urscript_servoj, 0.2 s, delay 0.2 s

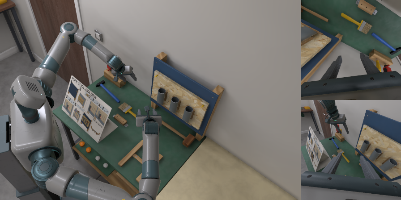R joints 86 41 -76 112 -84 46 -6, 612 10 1257, 21 80 -57, 97 -25 0, 70. L joints 115 59 -121 118 -112 73 128, 627 393 1128, 42 19 -89, -85 44 -30, 70. Torso joints 835. Base. Camera 287 -787 2423, 25 58 -78, 94 -33 6
servoj([1.5089, 0.7155, -1.3286, 1.9568, -1.4590, 0.8082, -0.1030]) # right
rq_move(116) # right
servoj([2.0031, 1.0291, -2.1103, 2.0626, -1.9470, 1.2717, 2.2422]) # left
rq_move(116) # left
set_torso([0.835])
set_base([0.000, 0.000, 0.0000])

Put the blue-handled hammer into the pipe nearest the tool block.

servoj([1.5029, 0.7221, -1.2352, 2.0042, -1.2018, 0.9251, -0.3442]) # right
servoj([1.9224, 1.3098, -2.1058, 1.9578, -1.7642, 1.1052, 2.0914]) # left
set_base([0.000, 0.000, 0.0001])
